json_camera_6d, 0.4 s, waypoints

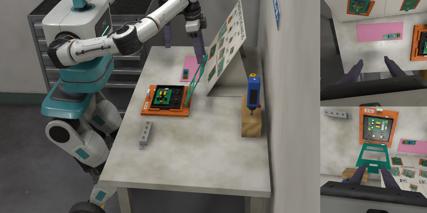R 164 -199 1626, 23 81 53, 19 -58 79, 58. L 40 -317 1979, 7 82 57, -7 57 -82, 82. Base. Camera 1000, -7 -82 -57
{"right": {"position": [0.164, -0.199, 1.626], "rotation": [-0.953, 0.081, 0.291, 0.193, -0.577, 0.793], "gripper": 0.058}, "left": {"position": [0.040, -0.317, 1.979], "rotation": [0.995, -0.014, -0.100, -0.074, 0.573, -0.816], "gripper": 0.082}, "base": [0.000, 0.000, 0.000]}

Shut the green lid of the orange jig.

{"right": {"position": [0.184, -0.198, 1.624], "rotation": [-0.957, 0.112, 0.268, 0.157, -0.577, 0.802], "gripper": 0.058}, "left": {"position": [0.040, -0.317, 1.979], "rotation": [0.995, -0.014, -0.100, -0.074, 0.572, -0.817], "gripper": 0.082}, "base": [0.000, 0.000, 0.000]}
